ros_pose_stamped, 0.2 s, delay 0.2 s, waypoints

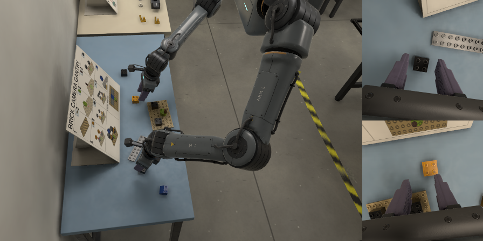R 420 -51 69, 35 2 -94, 5 -100 0, 43. L 433 291 62, 30 -16 -94, -46 -89 0, 49. Base. Camera 414 840 1127, -12 -57 -82, -99 11 7
right_pose: {position: {x: 0.4200, y: -0.0509, z: 0.0686}, orientation: {x: -0.984, y: -0.023, z: -0.176, w: 0.004}}
right_gripper: {position: 0.0426}
left_pose: {position: {x: 0.4327, y: 0.2913, z: 0.0625}, orientation: {x: 0.956, y: -0.235, z: 0.169, w: 0.042}}
left_gripper: {position: 0.0487}
base: {forward: 0.0000, left: 0.0000, turn_left: 0.000}

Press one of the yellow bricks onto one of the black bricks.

right_pose: {position: {x: 0.4553, y: -0.0696, z: 0.0624}, orientation: {x: -0.983, y: 0.007, z: -0.185, w: 0.001}}
right_gripper: {position: 0.0486}
left_pose: {position: {x: 0.4329, y: 0.2918, z: 0.0621}, orientation: {x: 0.957, y: -0.232, z: 0.167, w: 0.041}}
base: {forward: -0.0002, left: 0.0001, turn_left: 0.000}
